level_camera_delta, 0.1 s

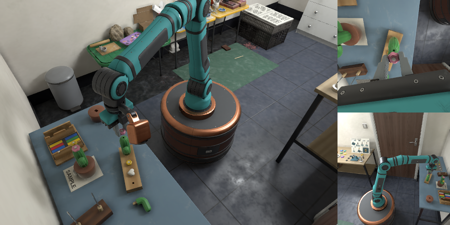R -175 661 537, 0 100 0, 68 0 73, 25. Base. Camera 836, 0 72 69, 100 0 0

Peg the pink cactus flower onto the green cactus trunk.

R500514501500500501475 B500500500
